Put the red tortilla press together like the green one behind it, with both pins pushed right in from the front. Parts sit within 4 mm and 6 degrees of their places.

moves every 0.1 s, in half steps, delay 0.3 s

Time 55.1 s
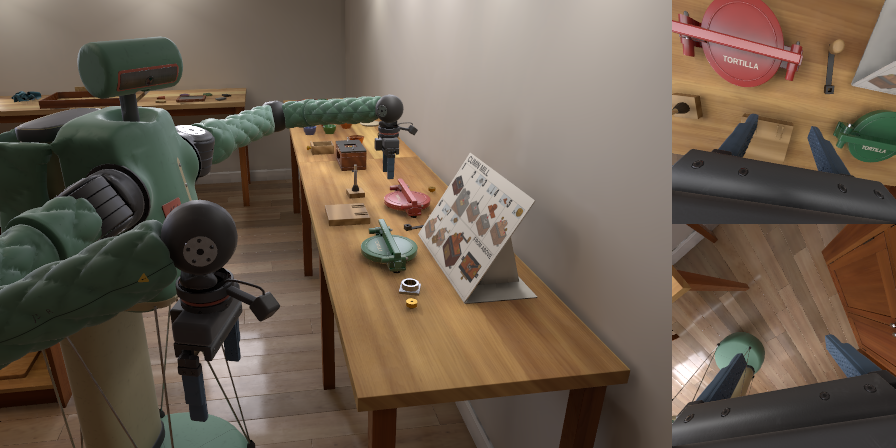C523 R457623397500600500483500401110e340612377 L538643684500600500511500401070e436607756

done
